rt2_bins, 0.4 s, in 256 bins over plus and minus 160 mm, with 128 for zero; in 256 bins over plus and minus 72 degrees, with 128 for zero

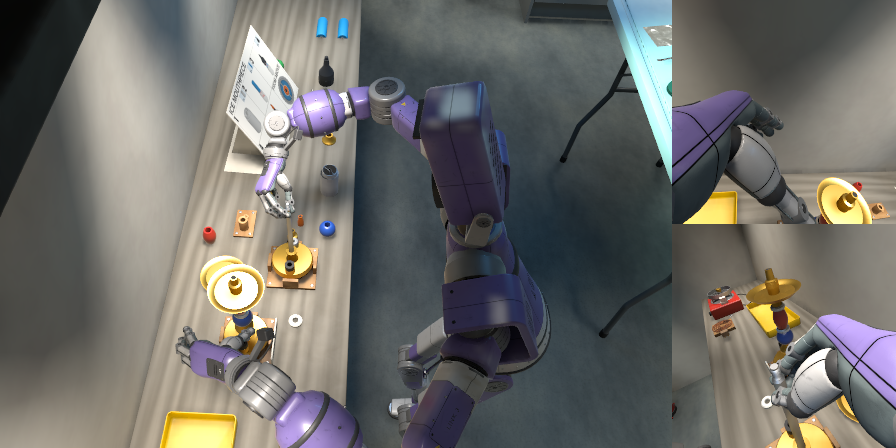R 442 -216 273, -51 47 -71, 68 74 0, 4, tips 14 36 124, 24 54 125, 6 57 125, -10 40 60. L 518 231 475, 7 -76 -64, -100 -9 0, 96, tips 15 12 123, 21 -106 124, 4 -106 125, -13 -107 122. Base. Camera 291 733 1522, 2 -59 -81, -100 -5 2

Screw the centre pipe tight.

0 127 126 128 128 129 88 255 128 128 128 128 128 128 128 128 128 128 129 127 128 128 128 128 128 128 0 128 128 128 128 128 128 128 128 128 128 128 128 128 128 128
